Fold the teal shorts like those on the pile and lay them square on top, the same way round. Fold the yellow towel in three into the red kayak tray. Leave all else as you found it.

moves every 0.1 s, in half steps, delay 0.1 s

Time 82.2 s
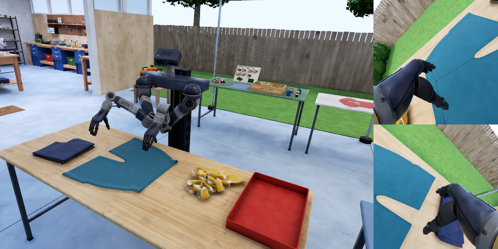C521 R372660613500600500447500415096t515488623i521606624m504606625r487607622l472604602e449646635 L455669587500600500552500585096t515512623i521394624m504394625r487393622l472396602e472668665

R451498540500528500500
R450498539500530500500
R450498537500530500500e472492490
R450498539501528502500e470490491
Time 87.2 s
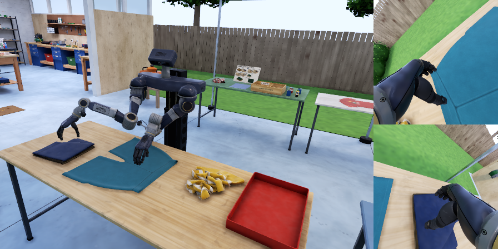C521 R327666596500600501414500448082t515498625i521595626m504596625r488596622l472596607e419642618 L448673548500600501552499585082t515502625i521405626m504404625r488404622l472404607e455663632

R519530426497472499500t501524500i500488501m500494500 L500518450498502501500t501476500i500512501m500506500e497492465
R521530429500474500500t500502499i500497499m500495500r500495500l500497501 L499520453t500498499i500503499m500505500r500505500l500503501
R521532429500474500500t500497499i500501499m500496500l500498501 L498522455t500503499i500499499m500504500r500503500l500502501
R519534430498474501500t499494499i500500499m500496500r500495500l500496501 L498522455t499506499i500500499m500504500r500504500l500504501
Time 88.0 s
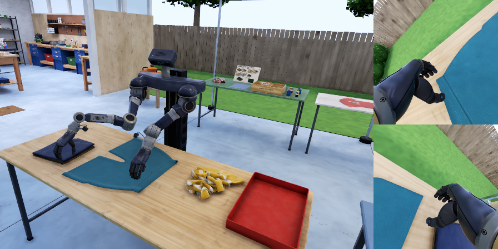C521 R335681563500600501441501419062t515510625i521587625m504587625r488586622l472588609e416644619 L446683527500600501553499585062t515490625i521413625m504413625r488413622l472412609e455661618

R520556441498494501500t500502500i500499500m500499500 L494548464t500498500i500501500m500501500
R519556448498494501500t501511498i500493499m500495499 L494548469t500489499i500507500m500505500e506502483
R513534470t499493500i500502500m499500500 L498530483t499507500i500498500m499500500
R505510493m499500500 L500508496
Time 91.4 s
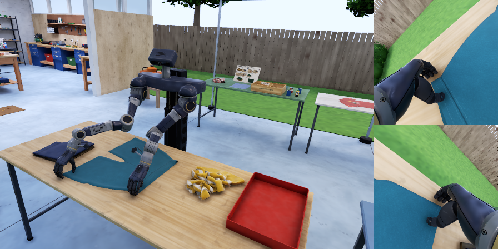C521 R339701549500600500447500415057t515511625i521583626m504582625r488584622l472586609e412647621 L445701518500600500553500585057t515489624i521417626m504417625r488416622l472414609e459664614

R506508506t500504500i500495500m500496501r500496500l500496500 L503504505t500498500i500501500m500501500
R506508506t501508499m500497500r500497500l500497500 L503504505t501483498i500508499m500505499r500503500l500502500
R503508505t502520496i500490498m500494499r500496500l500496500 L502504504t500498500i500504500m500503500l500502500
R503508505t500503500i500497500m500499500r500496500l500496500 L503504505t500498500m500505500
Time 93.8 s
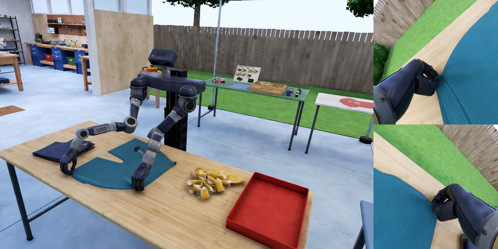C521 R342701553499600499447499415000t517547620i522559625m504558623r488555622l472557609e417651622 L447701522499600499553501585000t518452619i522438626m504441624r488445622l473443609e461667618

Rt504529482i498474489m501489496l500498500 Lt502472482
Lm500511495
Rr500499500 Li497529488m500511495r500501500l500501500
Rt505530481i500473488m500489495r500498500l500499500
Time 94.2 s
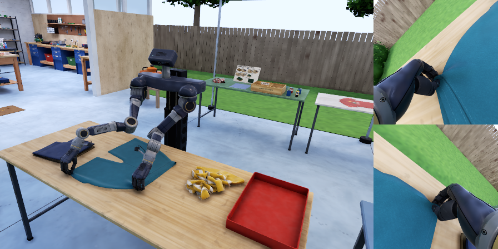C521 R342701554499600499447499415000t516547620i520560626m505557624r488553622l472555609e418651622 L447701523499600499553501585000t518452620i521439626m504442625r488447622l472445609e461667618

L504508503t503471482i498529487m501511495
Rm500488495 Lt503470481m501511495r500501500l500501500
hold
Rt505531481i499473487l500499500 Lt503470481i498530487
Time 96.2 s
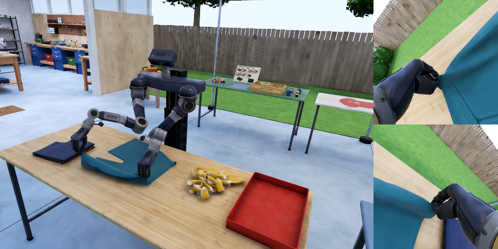C521 R354674572497600494447493415000t517547621i522559627m505554625r488549622l473551609e434652623 L454687532497600494553506585000t518451621i522438627m503448623r488450622l472448609e461669625

R525458541m500488494 L515478524499500503500
R526460543498500501500e520490498 L515478524498500501500
R529460544 L513478525498500501500l500501500
R529462544498500501500l500499500 L516480525498500501500
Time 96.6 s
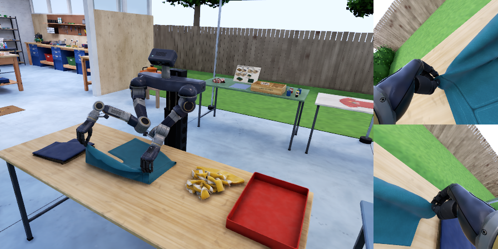C521 R359665581496600492448491415000t517547621i521559627m503554625r488549622l473551609e439651624 L457682537496600493552508585000t519451621i522438627m503450623r488451622l472448609e461669627

R527462545498500501500t505533479 L516480525498500501500
R528464546498500501500 L516480525498500501500
R529466548 L516482525497500504500
R529468548498500501500r500499500e515490499 L517484527
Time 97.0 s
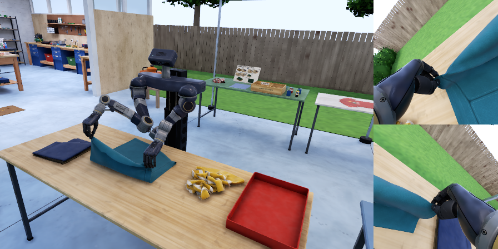C521 R365657590494599490448489415000t517548621i521559627m503554625r488549622l473550609e443650625 L460678542495599491552510585000t519451621i522438627m503450623r488451622l472449609e462670630

R530468547 L517484527498500501500
R531472549498500501500 L517484527498500501500e501500511
R530472550496500502500 L517484527496500502500e502500512
R531476552496500502500e518484499 L515486528496500502500
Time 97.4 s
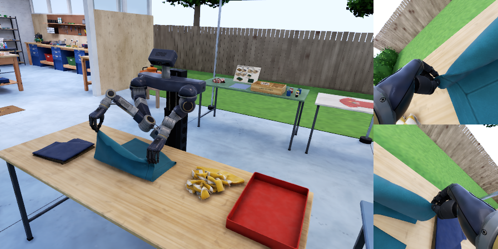C521 R372650601493599489448487416000t517548621i521560627m503554625r488548622l473550609e446648625 L463674548494599489552513584000t519451621i522438627m503450623r488451622l472449609e464671632

R532480553496500502500e534466495 L516488530496500502500
R527486540e532464496 L515492524496500502500
R513494520e515480499
R503498505500500500500
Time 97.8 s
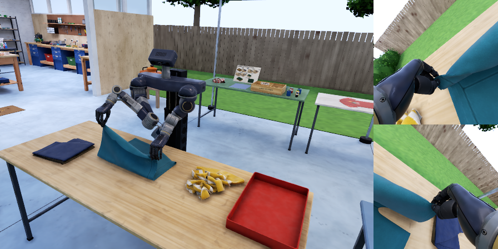C521 R378646611492599486448484416000t517548621i521560627m503554625r488548622l473550609e452643625 L467672553492599486552516584000t519451621i522438627m503450623r488451622l472449609e466673636

R498500501 L500500500
hold
hold
hold
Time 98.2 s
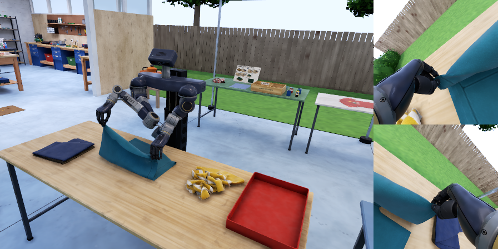C521 R378646611492599486448484416000t517548621i521560627m503554625r488548622l473550609e453642625 L467672553492599486552516584000t519451621i522438627m503450623r488451622l472449609e466673636

hold
hold
hold
hold
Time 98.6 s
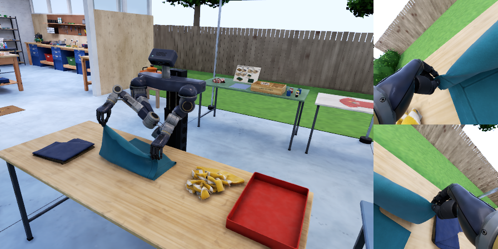C521 R379646611492599486448484416000t517548621i521560627m503554625r488548622l473550609e453642625 L467672553492599486552516584000t519451621i522438627m503450623r488451622l472449609e466673636

hold
hold
hold
hold
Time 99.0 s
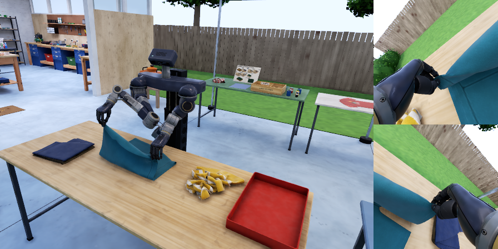C521 R379646611492599486448484416000t517548621i521560627m503554625r488548622l473550609e453642625 L467672553492599486552516584000t519451621i522438627m503450623r488451622l472449609e466673636

hold
hold
hold
hold
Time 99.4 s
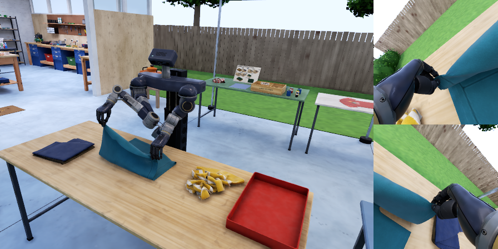C521 R379646611492599486448484416000t517548621i521560627m503554625r488548622l473550609e453642625 L467672553492599486552516584000t519451621i522438627m503450623r488451622l472449609e466673636

hold
hold
hold
hold
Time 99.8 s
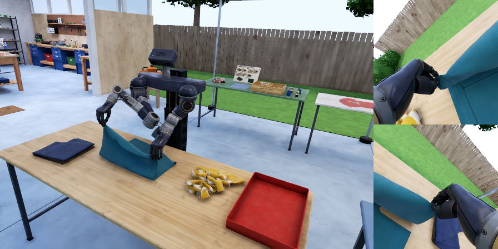C521 R379646611492599486448484416000t517548621i521560627m503554625r488548622l473550609e453642625 L467672553492599486552516584000t519451621i522438627m503450623r488451622l472449609e466673636

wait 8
R500498500 L500500500
R495498496 L497500495 B497500500
R492498490 L492498490 B494500500
R492498489 L492498489 B491500500
R491498487 L490498485 B489500500
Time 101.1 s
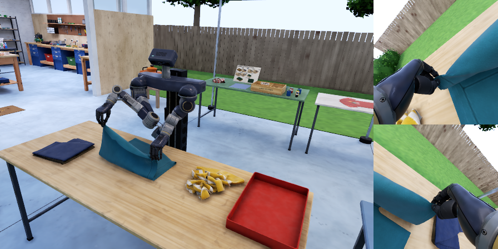C521 R378646611492599486448484416000t517548621i521560627m503554625r488548622l473550609e453642626 L466672553492599486552516584000t519451621i522438627m503450623r488451622l472449609e466672636

R488498482 L489498481 B487500500
R486498478 L488498479 B486500500
R486498478 L486498478 B486500500
R487498480 L486500478 B486500500
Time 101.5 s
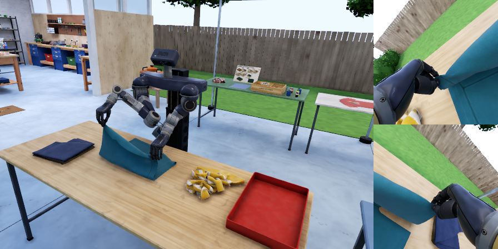C521 R378646611492599486448484416000t517548621i521560627m503554625r488548622l473550609e454642629 L467672553492599486552516584000t519451621i522438627m503450623r488451622l472449609e467671638

R488498482 L487500480 B487500500
R491498484 L490498485 B489500500
R493498488 L493498488 B492500500
R493500492 L495498491 B494500500
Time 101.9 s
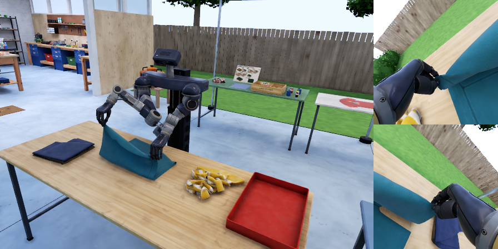C521 R379645611492599486448484416000t517548621i521560627m503554625r488548622l473550609e455642633 L467672553492599486552516584000t519451621i522438627m503450623r488451622l472449609e468669640

R495500496 L497500495
hold
hold
hold
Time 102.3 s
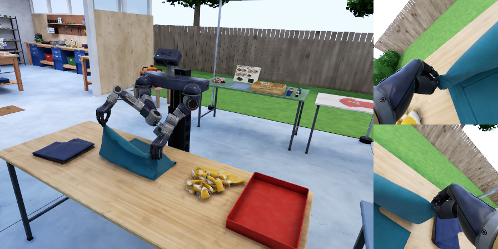C521 R378645611492599486448484416000t517548621i521560627m503554625r488548622l473550609e455642634 L467672553492599486552516584000t519451621i522438627m503450623r488451622l472449609e468669640

hold
hold
hold
hold
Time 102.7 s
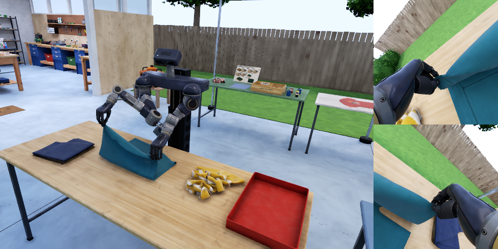C521 R378646611492599486448484416000t517548621i521560627m503554625r488548622l473550609e455642634 L467672553492599486552516584000t519451621i522438627m503450623r488451622l472449609e468669640

hold
hold
hold
hold
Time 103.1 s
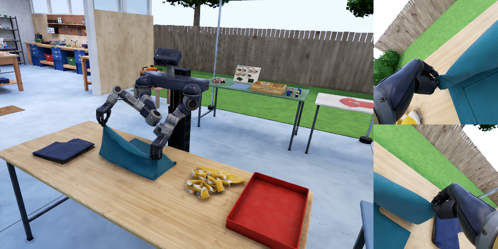C521 R378646611492599486448484416000t517548621i521560627m503554625r488548622l473550609e455642634 L467672553492599486552516584000t519451621i522438627m503450623r488451622l472449609e468669640

hold
hold
hold
hold
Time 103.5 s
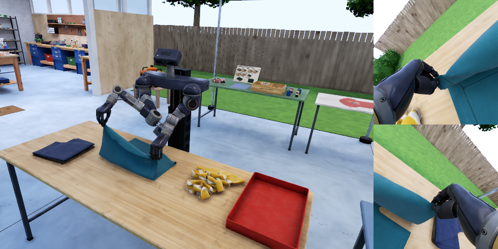C521 R378646611492599486448484416000t517548621i521560627m503554625r488548622l473550609e455642634 L467672553492599486552516584000t519451621i522438627m503450623r488451622l472449609e468669640

hold
hold
Le509508495
Le528524489
Le543534483
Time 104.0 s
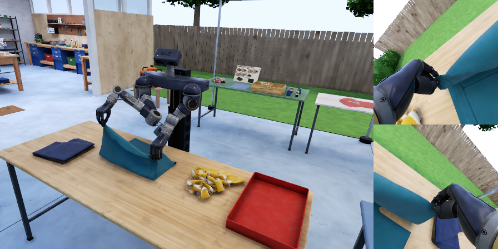C521 R378646611492599486448484416000t517548621i521560627m503554625r488548622l473550609e455642634 L467672553492599486552516584000t519451621i522438627m503450623r488451622l472449609e469670640

Le547534481
Le547530481
Le540522485
hold
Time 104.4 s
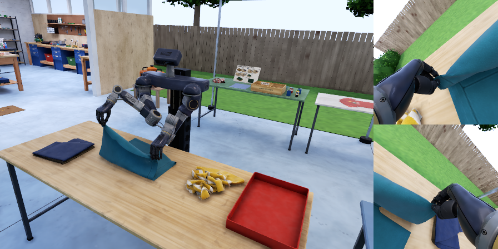C521 R378645611492599486448484416000t517548621i521560627m503554625r488548622l473550609e455642634 L467672553492599486552516584000t519451621i522438627m503450623r488451622l472449609e479677637

hold
hold
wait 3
R500498500 L500498500 B499500500
R496498497 L498498496 B498500500
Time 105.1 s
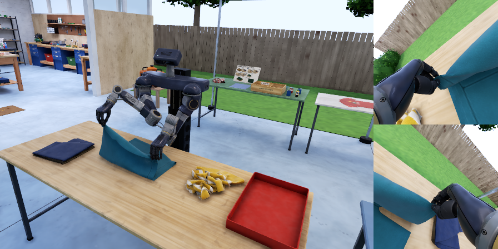C521 R378646611492599486448484416000t517548621i521560627m503554625r488548622l473550609e455642634 L467672553492599486552516584000t519451621i522438627m503450623r488451622l472449609e482678636

R496498497 L497498495 B497500500
R495498496 L495498496 B495500500
R493498492 L493498492 B494500500
R493498492 L494498489 B493500500
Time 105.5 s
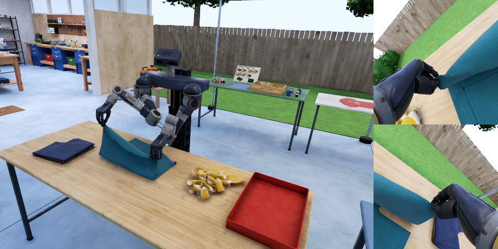C521 R378646611492599486448484416000t517548621i521560627m503554625r488548622l473550609e456641635 L466672553492599486552516584000t519451621i522438627m503450623r488451622l472449609e481678636

R493498488 L493498488 B492500500
R491500484 L491500487 B490500500
R490498485 L490498485 B490500500
R490498485 L489498483 B489500500
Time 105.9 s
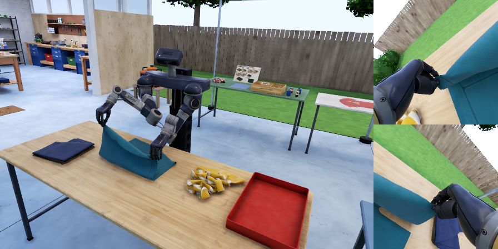C521 R378646611492599486448484416000t517548621i521560627m503554625r488548622l473550609e456641638 L466672553492599486552516584000t519451621i522438627m503450623r488451622l472449609e482676637

R488498482 L488498482 B488500500
R487498480 L487498480 B487500500
R487498480 L487498480 B486500500
R486498478 L487500477 B485500500
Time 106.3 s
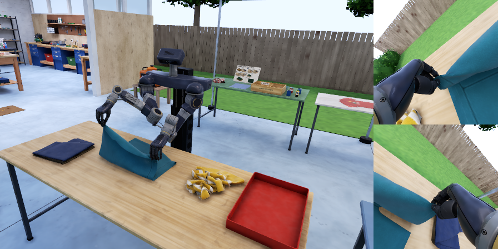C521 R378646611492599486448484416000t517548621i521560627m503554625r488548622l473550609e457640641 L466672553492599486552516584000t519451621i522438627m503450623r488451622l472449609e482674639

R486498478e492490493 L487498477 B485500500
R485498476 L485498476 B485500500
R484498475 L484498475 B484500500
R484498475 L484498475 B484500500
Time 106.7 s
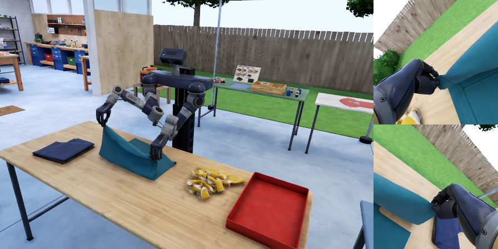C521 R378646611492599486448484416000t517548621i521560627m503554625r488548622l473550609e458639645 L466672553492599486552516584000t519451621i522438627m503450623r488451622l472449609e483672641

R483498477 L484498475 B484500500
R484498475 L484498475 B483500500
R484498475 L484498475 B483500500
R484496475 L484498475 B484500500
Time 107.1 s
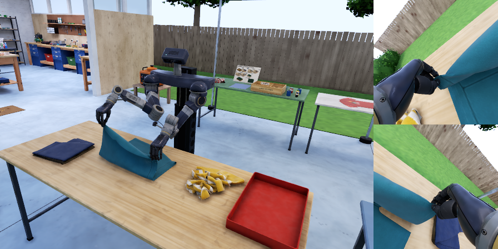C521 R378646611492599486448484416000t517548621i521560627m503554625r488548622l473550609e458638650 L466672553492599486552516584000t519451621i522438627m503450623r488451622l472449609e485669644

R484498475 L484498475 B484500500
R482500476 L484498475e487480484 B484500500
R485498476 L484498475 B484500500
R485496476e485488494 L485498476 B484500500
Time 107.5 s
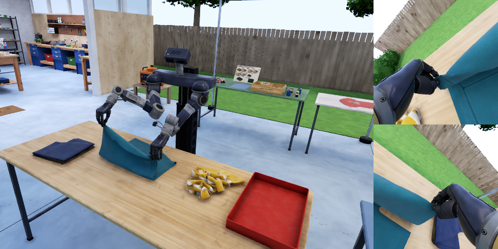C521 R378646611492599486448484416000t517548621i521560627m503554625r488548622l473550609e458636655 L466672553492599486552516584000t519451621i522438627m503450623r488451622l472449609e487665646

R486498478e485488494 L487498477 B485500500
R487498480e485488494 L487498480 B486500500
R487500480e484492495 L486498478 B486500500
R487500480 L487498480 B487500500
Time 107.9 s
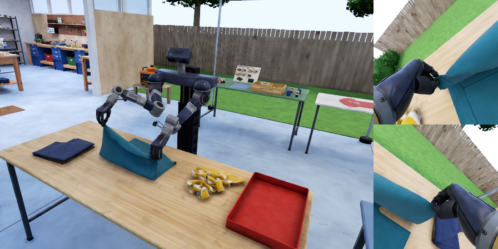C521 R378646611492599486448484416000t517548621i521560627m503554625r488548622l473550609e459634660 L467672553492599486552516584000t519451621i522438627m503450623r488451622l472449609e489662648

R488496482 L489496483 B488500500
R489496483 L490498482 B489500500
R491498487 L491500484 B490500500
R492498489 L491498487 B491500500
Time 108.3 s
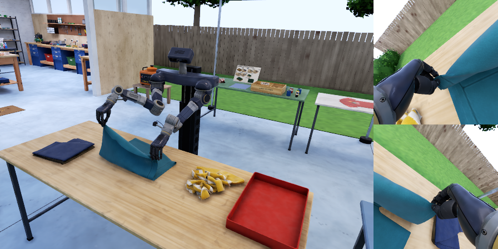C521 R378646611492599486448484416000t517548621i521560627m503554625r488548622l473550609e459633664 L467672553492599486552516584000t519451621i522438627m503450623r488451622l472449609e491659650

R493498488 L493498488 B492500500
R494498489 L495498491 B493500500
R496498493 L496498493 B494500500
R495498496 L495498496 B495500500
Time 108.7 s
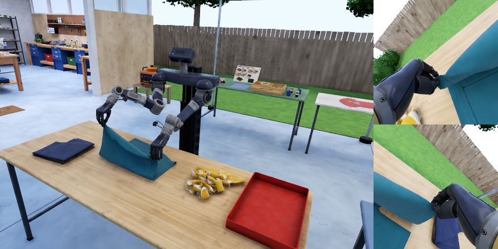C521 R378646611492599486448484416000t517548621i521560627m503554625r488548622l473550609e458632667 L467672553492599486552516584000t519451621i522438627m503450623r488451622l472449609e493658651

R496498497 L496496497 B497500500
L499498498 B498500500
R500500500
hold
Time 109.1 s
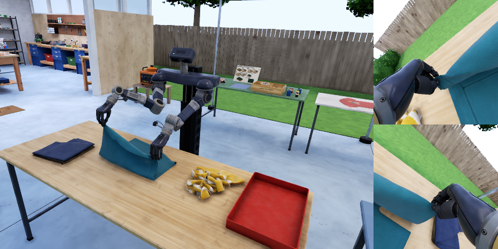C521 R378646611492599486448484416000t517548621i521560627m503554625r488548622l473550609e458631668 L467672553492599486552516584000t519451621i522438627m503450623r488451622l472449609e494657651

L501498502
hold
hold
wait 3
R505470509496500502500 L503490510496500502500
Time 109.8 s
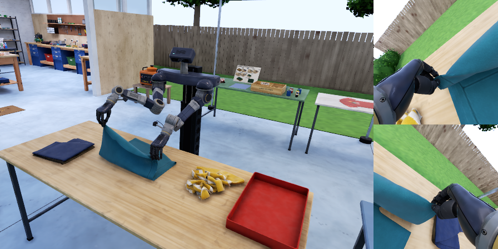C521 R378646611492599486448484416000t517548621i521560627m503554625r488548622l473550609e458632668 L467672553492599486552516584000t519451621i522438627m503450623r488451622l472449609e494657651

R508448514493500504500 L508484518492500507500
R512454521492502507500 L511486524492500507500
R515478528492502507500 L510494522492500507500
R520502537493500504500 L511502519493500504500
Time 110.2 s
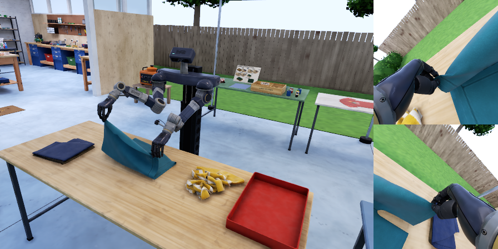C521 R380638614488598481448478417000t517548621i521560627m503554625r488548622l473550609e460630668 L468670556488598481551522583000t519451621i522438627m503450623r488451622l472449609e494660654

R524516544493500504500e534526511 L512506518495500503500
R527522545493500504500 L513508520495500503500
R528524542495500503500 L513508520493500504500
R525526541495500503500 L512510518493500504500
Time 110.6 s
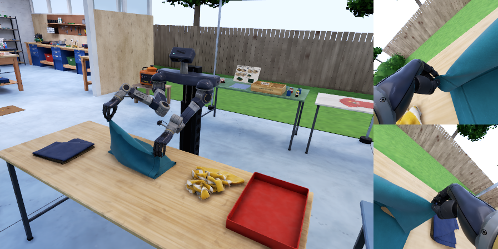C521 R385641623485596476449472419000t517548621i521560627m503554625r488548622l473550609e468636670 L470671560486596476551527582000t519451621i522438627m503450623r488451622l472449609e496665659

R523528538495500503500 L511512519496500505500
R522532536495500503500 L511514519496500505500
R521534534e527534524 L512514518495500503500
R521534534496500502500e528532526 L512516521495500503500
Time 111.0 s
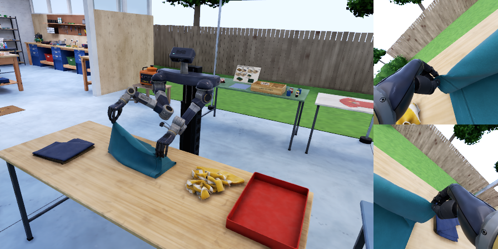C521 R390648630483594472450467420000t517548621i521560627m503554625r488548622l473550609e475645675 L473674564483595472550533581000t519451621i522438627m503450623r488451622l472449609e500670665

R521534534495500503500e528536530 L512516521495500503500
R522536536495500503500e526540536 L512516518495500503500
R519536535495500503500e526540538 L512514518495500503500
R519536535495500503500e525540541 L511516519495500503500
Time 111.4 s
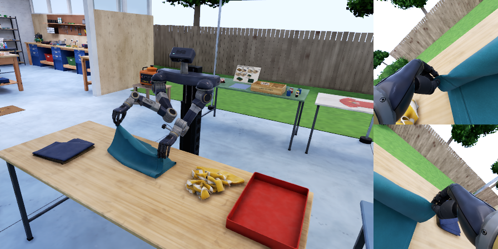C521 R395656638481593468451463421000t517548621i521560627m503554625r488548622l473550609e481653683 L475678568481593468549537579000t519451621i522438627m503450623r488451622l472449609e505675670

R521534534495500503500e524538544 L511518519495500503500
R521534534496500505500e523538549 L511518519496500505500
R521536534495500503500e523536554 L513516520496500505500
R521536534496500502500 L513518520495500503500
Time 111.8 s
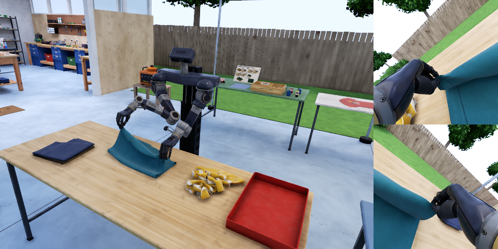C521 R399664645478591465452458423000t517548621i521560627m503554625r488548622l473550609e487662693 L477682571478591465548541578000t519451620i522438627m503450623r488451622l472449609e511680676

R520536532496500502500 L511518519495500503500
R520536532495500503500 L510518518495500503500
R520536532495500503500 L511518517495500503500
R519536531496500502500 L511516517496500502500
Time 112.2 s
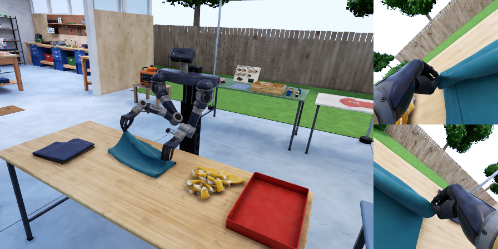C521 R403672651476589461453454425000t517548621i521560627m503554625r488548622l473550609e492670707 L479686575476589461547545576000t519451620i522438627m503450623r488451622l472449609e519684681

R517538532496500502500 L510516518496500502500
R517538532e532494546 L509516516496500502500
R519538531499500503500e539480529 L508516514496500502500
R518540529e541472516 L508514514
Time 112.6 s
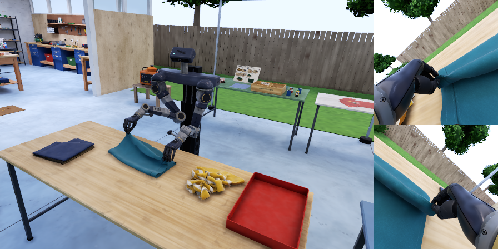C521 R407681658475588459454452426000t517548621i521560627m503554625r488548622l473550609e499671720 L481690578475588459546548575000t519451620i522438627m503450623r488451622l472449609e527687686

R518540529498500501500e537470509 L509514513498500501500
R516540530e532470508 L509514513
R515538528498500501500e525474504 L507514512496500502500
R510522518e514486501 L505508509
